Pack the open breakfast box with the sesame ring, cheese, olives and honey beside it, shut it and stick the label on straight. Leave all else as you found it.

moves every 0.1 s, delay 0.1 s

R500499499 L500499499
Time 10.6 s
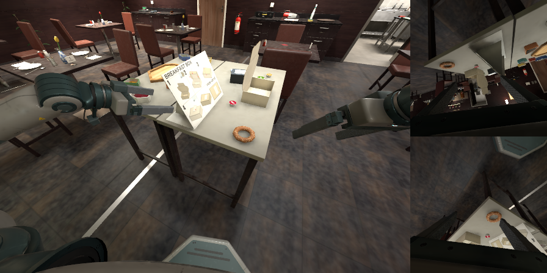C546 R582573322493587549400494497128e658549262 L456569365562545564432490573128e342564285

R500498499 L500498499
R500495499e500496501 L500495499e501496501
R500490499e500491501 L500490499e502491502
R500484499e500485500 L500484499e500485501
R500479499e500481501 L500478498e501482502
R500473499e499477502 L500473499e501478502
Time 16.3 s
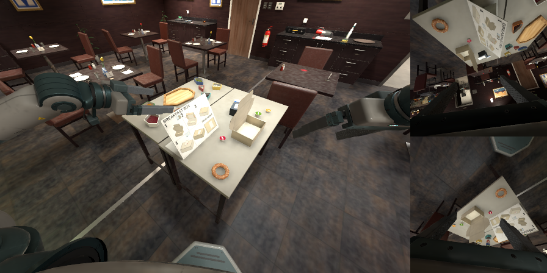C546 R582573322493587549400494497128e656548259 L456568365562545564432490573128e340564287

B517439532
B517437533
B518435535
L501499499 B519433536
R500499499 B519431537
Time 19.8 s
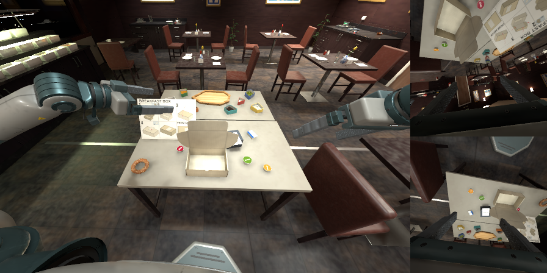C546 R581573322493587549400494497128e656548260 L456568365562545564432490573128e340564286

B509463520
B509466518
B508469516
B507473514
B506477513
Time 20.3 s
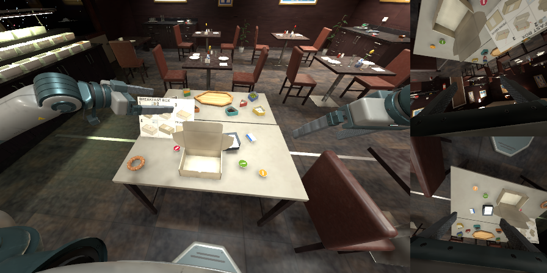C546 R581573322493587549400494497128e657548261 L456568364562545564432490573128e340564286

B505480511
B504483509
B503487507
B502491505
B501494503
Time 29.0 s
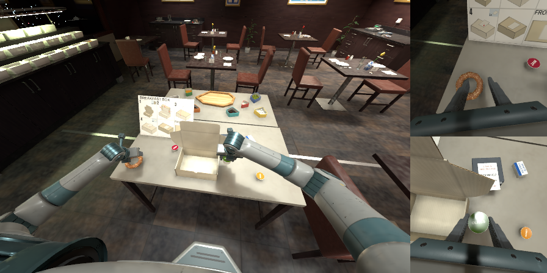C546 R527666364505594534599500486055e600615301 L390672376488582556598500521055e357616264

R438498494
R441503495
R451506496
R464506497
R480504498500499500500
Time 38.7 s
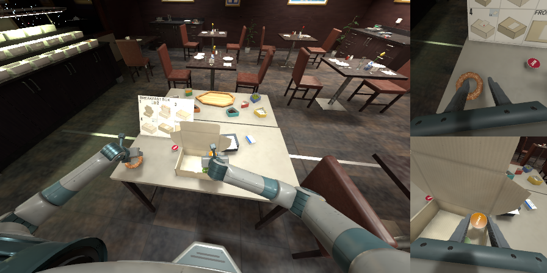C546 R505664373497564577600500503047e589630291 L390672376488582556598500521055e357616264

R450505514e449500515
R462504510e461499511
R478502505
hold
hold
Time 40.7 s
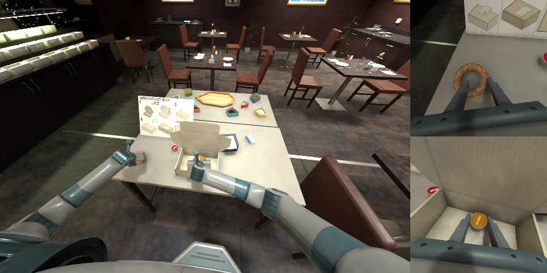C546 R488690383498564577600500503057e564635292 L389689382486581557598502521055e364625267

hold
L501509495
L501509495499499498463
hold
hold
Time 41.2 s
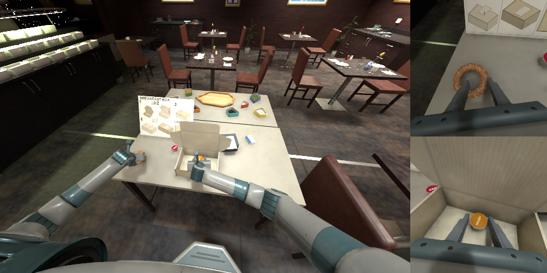C546 R488690383498564577600500503056e564635292 L389690382487581557598501521026e365625266

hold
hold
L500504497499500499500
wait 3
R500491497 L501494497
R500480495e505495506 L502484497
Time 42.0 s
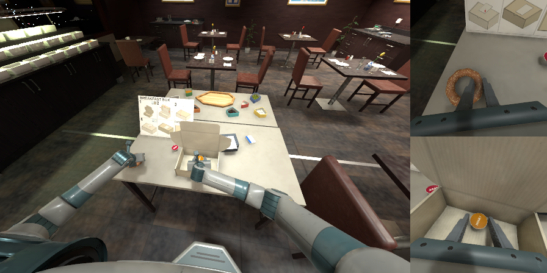C546 R488690383498564577600500503056e564635292 L389690382487581557598500522024e365625266

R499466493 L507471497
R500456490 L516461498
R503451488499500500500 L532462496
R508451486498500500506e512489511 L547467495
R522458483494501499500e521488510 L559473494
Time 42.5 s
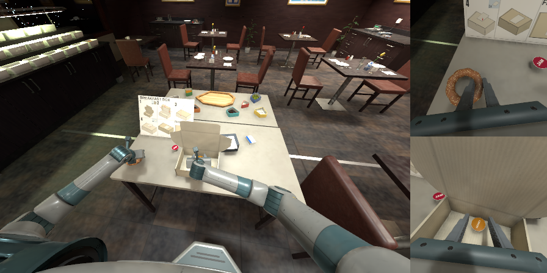C546 R488675379498565576600500503056e569633295 L396679380488582556598500522024e365624268

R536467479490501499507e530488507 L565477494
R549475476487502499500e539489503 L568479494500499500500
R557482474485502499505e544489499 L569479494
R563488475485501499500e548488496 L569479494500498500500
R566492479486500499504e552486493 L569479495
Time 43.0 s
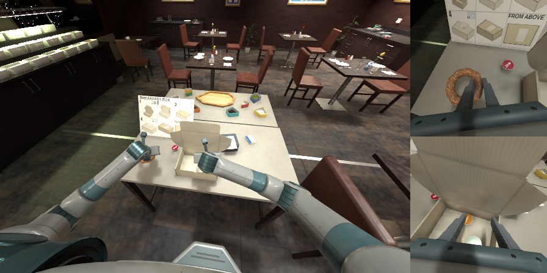C546 R502664371499574567600500502074e581629296 L419671378487582556597500522024e376631275

R567495487489499499500e555484490 L569479495500498500500
R568497495492497499500 L569479494
R567499504495495500500 L570482493e556513530
R567501511498494501500 L570485492500499500500e557511528
R564503517501493502500 L570491491e558510524
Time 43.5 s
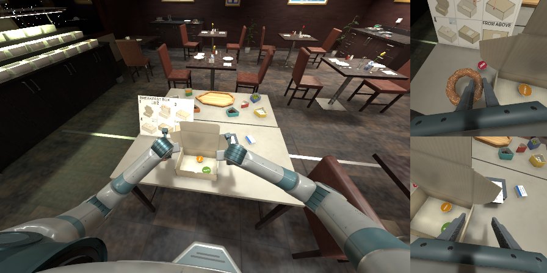C546 R528662367499583556600499505078e603623291 L447663377486582556597500525024e397639287

R562505523504492502500 L570497491500501500500e558509518
R559506529506491502500 L568504489500502500500e554509511
R557507534508491502500 L564511488500503500500e548508505
R553507539508492502500 L551514489500504500500
R549507543509493502500 L538514491
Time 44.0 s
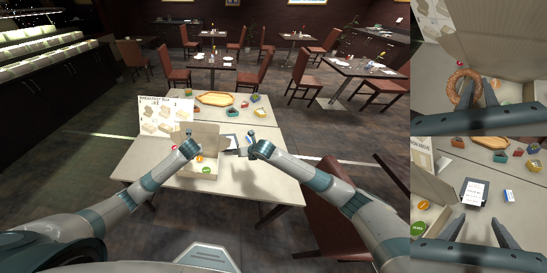C546 R553664377490580559599501516078e623614281 L475663373486582556597500524024e419643294

R545506548509494502500 L521509494
R542507551509495502500 L509505496500501499500
R538507555509496502500 L502501498
R535507557509496501500
R531507557509497501500
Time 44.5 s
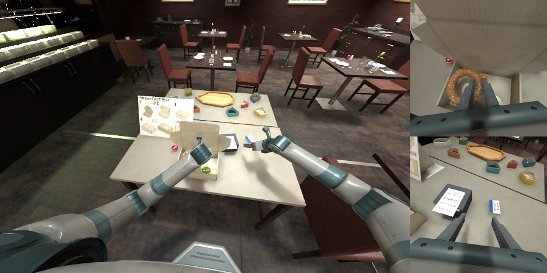C546 R572668397482573566597502525078e628610280 L485667371488582556598500521024e425644293

R527506554508498501500e482490530
R521505545507499500500
R514502535505500500500
R507501521
hold
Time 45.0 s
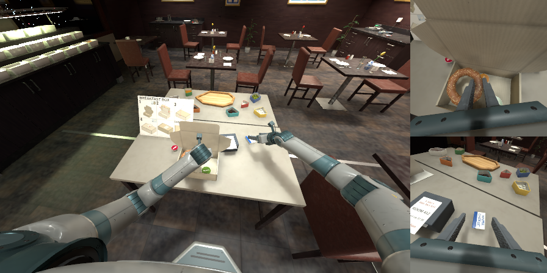C546 R583671418478565573596500528078e623606290 L485667371488582556598500521024e425644292

hold
hold
hold
hold
hold
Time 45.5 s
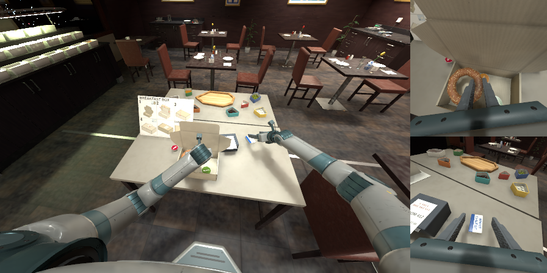C546 R584671421479565573596500528078e621606292 L485667371488582556598500521023e425644293

R497499498 L498499500
hold
hold
R498498499
hold
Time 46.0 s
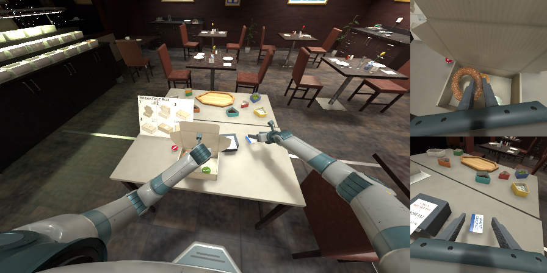C546 R583672421479565573596500528078e621606292 L485667371488582556598500521021e425644293

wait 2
R498506501 L498506498
R498514503 L498514496
R497524506 L497525495500500501500
R496531508501500500500 L497531495
R496534510 L496536496
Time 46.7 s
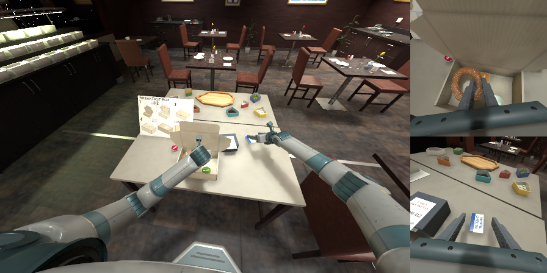C546 R583675422478565573596500528078e618607293 L484671370488582556598500521021e424645291

R496533510 L496537496e492505487
R497527508 L496535497
R498520506 L497531497
R499512503 L498525497
L498521497500500499510
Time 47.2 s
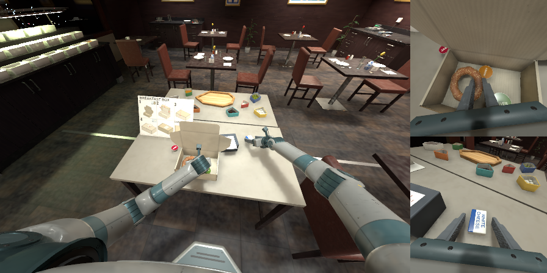C546 R582689426478564574596500528078e608611299 L483685369487582556598501521022e422648285

L498514497
hold
R498498498
R498498498500500500467
hold
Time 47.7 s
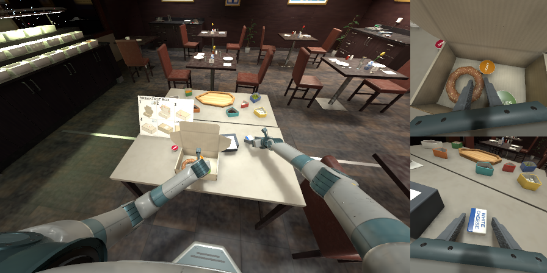C546 R582690427478564574596500528078e606611300 L483691369488582556598500521032e422649283

hold
hold
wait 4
R499497497
hold
hold
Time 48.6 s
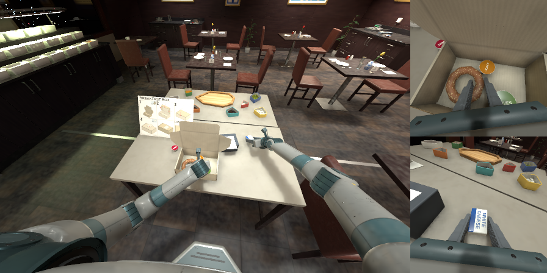C546 R582690426478564574596500528050e606611300 L483691369488582556598500521032e422649283

hold
hold
R499488499 L500490500
R499478498 L501479501
R496467493 L503463502
R491462485 L503452502e505492520
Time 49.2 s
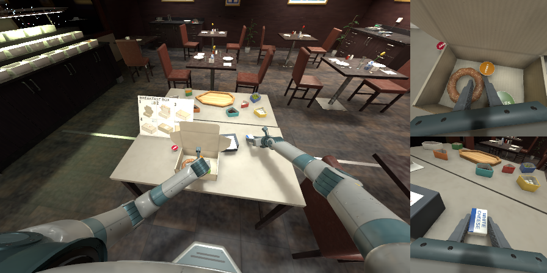C546 R582687426478564574596500528050e608610299 L483688369488582556598500521032e422648283

R483462473500501500500 L499447503500501500500e502490523
R477464463500502500500 L491447505500501500503e496488523
R471468455 L474456508500503500500e481487518
R468470449500503500500 L458465511500504500505e463485511
R466473446500503500500 L443475513501507500500e446484503
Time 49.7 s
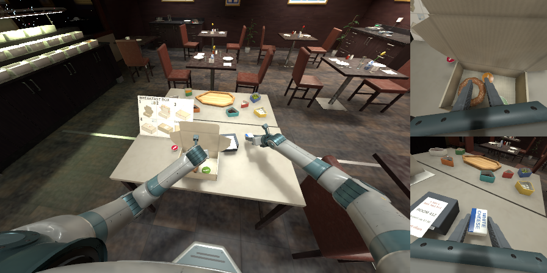C546 R574673414480565574597500526050e619611289 L479668371489582556598500519038e421644291

R464474444501504500500 L437481515501510500500e435480497
R464477443501504500500 L434485516502515499500e424476490
R464479442501505501500 L434486516503520499500e417468485
R464481442500506501500 L435486515504525498500
R463482442500507500500e492521482 L436485514505529498500
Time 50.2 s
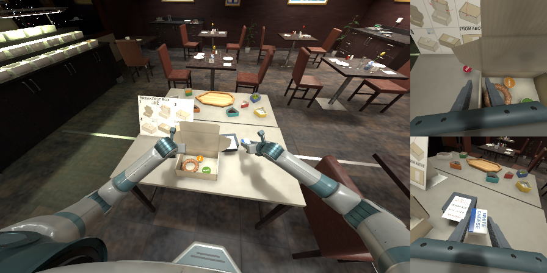C546 R561663391485564576598500520050e624619275 L454661378501581559600499500038e394636289

R462484442500508500500e485523485 L437486514508529497500
R461487444500509500500e477527489 L437488515510528497500
R455493451499511500500e462532496 L438491515513524496500
R447498461499511500500e446536504 L440493515514521496500
R439504476499511500500e433536513 L449494513513515496500
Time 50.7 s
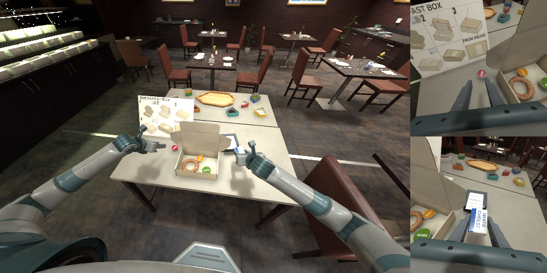C546 R545657370495564577600500507050e619629268 L429657384528573563592498461038e360614277

R434509489500510500500e425533518 L461496510510511497500
R433513500500509500500e421526521 L477497506506506498500
R434514507500509500500e422519521 L489498503
R437514512500508500500e425512521
R441514514500506500500
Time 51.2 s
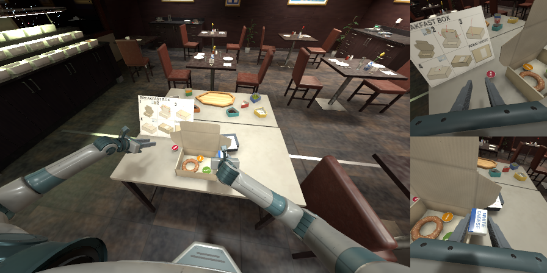C546 R519661367506564577600500493050e590641274 L416656388538564566586500450038e349600270

R452511513500505500500 L501499498
R464508510
R479504506500502501500
hold
hold
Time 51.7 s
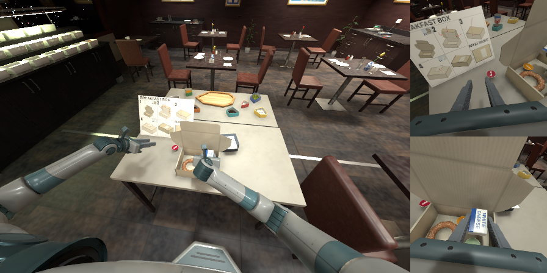C546 R503666372511564576599500486050e568643280 L416656388538564566587500450038e349600270

hold
hold
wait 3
R502500499 L502498498
R503500500
hold
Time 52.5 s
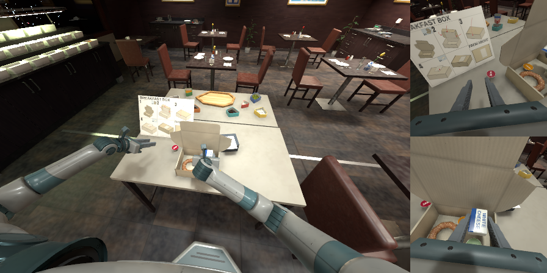C546 R502666372510564576599500486050e567643280 L416656388538564566587500450038e349600270

hold
hold
R501506500
R502513501
R503524502e501502497
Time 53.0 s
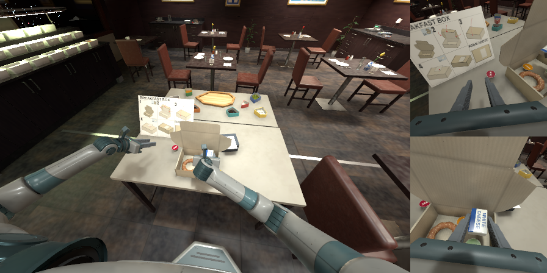C546 R503667373510564576599500486050e567643280 L417656388538564566587500450038e349600270

R504530503e501502496
R504535503e501503495
R504536503500500500500e499503494
R504534503e499503494
R504530502e498503495
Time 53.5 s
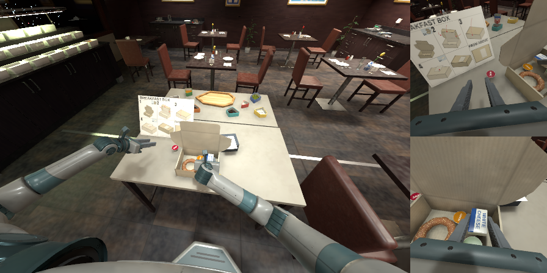C546 R504680374511564576599500486050e568645278 L417656388538565566587500450038e348600270

R503524502e498502497
R503519501500500500510
R502512500500500500508
hold
hold
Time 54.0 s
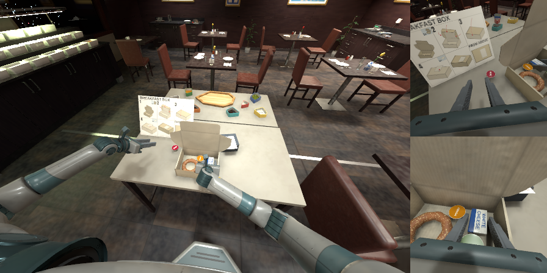C546 R505690376511564576599500486058e567645276 L417656388538565566587500450038e348600270

R501498499 L502498499
R500490498 L504496499496498498500
R499480497 L507492499491495495500
R497466496 L511487500484492492500
R497456494501500500497e500495510 L514483499477489489500
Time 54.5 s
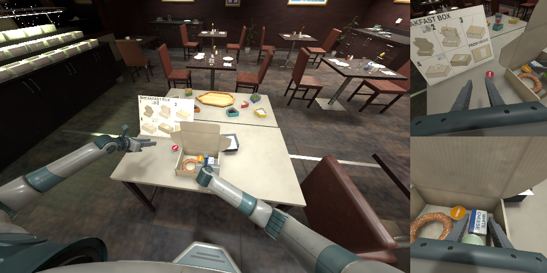C546 R505686375511564576599500486058e568645276 L418655388538567564588494453038e349600271

R496449492e500493512 L518480499472487486500
R499447489500500500483e501493512 L519478499469486485500
R505454481e505497505 L522477499468485484500
R514464472499500500496e513501496 L522477498468485484500
R525480463496500500500e522504487 L523478498468485484500
